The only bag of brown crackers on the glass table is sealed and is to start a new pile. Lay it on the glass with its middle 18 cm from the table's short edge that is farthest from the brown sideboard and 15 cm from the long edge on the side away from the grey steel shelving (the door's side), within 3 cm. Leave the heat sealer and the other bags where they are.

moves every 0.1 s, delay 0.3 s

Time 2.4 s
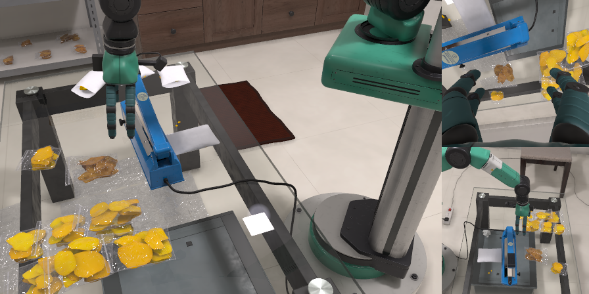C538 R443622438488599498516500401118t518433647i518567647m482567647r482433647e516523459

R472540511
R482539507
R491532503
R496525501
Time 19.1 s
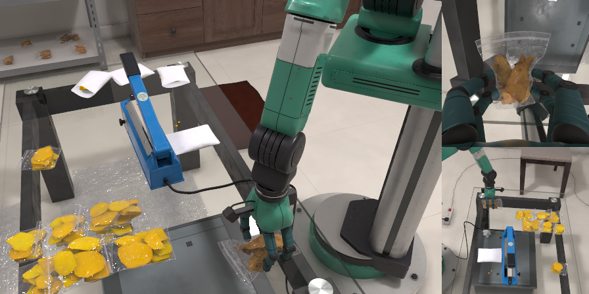C538 R519665382497600499459500591071t518453647i518541647m482540647r482460647e543536412

hold
hold
hold
R500498500t500496500i500505500m500505500r500496500
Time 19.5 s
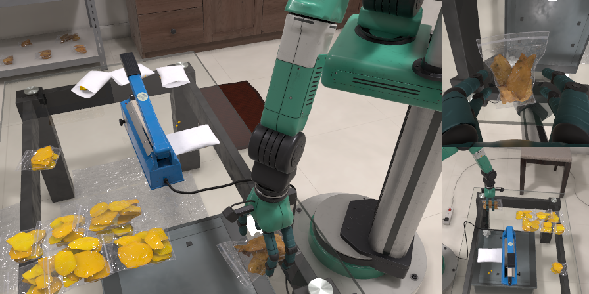C538 R519665382497600499459500591092t518446647i518554647m482554647r482446647e543536412

R500490500t500488500i500512500m500512500r500489500
R500480500t500489500i500511500m500511500
R500470500
R500462500
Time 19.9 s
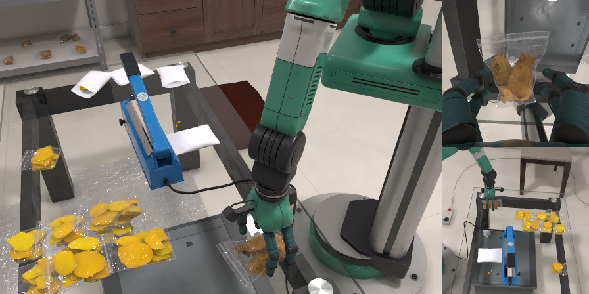C538 R519664382497600499459500591097t518444647i518556647m482556647r482444647e543536412

R500455500
R500454500
R500459500
R500469500
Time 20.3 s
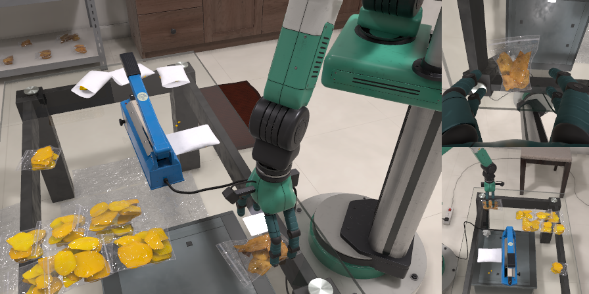C538 R519651382497600499459500591115t518434647i518565647m482565647r482435647e545527415

R500483500
R500494500
hold
hold
